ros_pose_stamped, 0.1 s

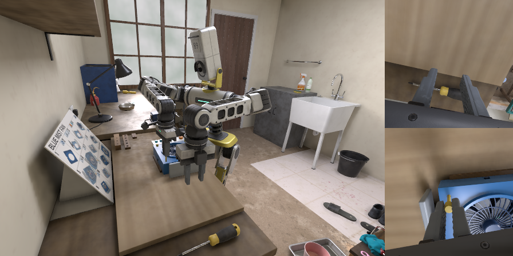R 473 40 120, 1 0 -100, -39 -92 0, 11. L 582 266 151, 1 0 -100, -86 50 0, 37. Base. Camera 990 535 514, -77 -53 -36, -58 82 3
right_pose: {position: {x: 0.4726, y: 0.0401, z: 0.1199}, orientation: {x: -0.980, y: 0.201, z: -0.005, w: 0.001}}
right_gripper: {position: 0.0112}
left_pose: {position: {x: 0.5823, y: 0.2665, z: 0.1511}, orientation: {x: -0.499, y: 0.867, z: -0.002, w: 0.002}}
left_gripper: {position: 0.0368}
base: {forward: 0.0000, left: 0.0000, turn_left: 0.000}

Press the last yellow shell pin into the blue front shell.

right_pose: {position: {x: 0.4726, y: 0.0401, z: 0.1164}, orientation: {x: -0.980, y: 0.201, z: -0.005, w: 0.001}}
right_gripper: {position: 0.0002}
